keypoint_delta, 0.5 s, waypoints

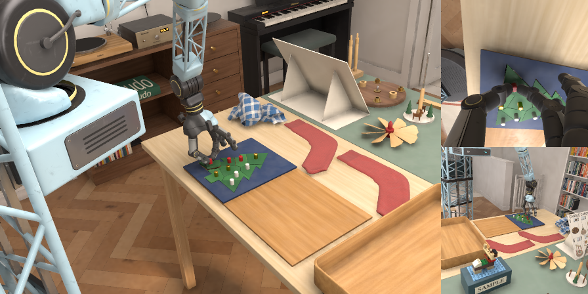R -117 809 1270, 15 99 -4, 74 -8 67, 6, tips 0 -15 175, 30 95 176, 0 14 178, -30 94 176. Camera 861, -5 52 85, 100 9 0

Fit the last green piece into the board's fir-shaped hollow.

R512508485485502528475503519t500525487i500500500m500460476r500500500
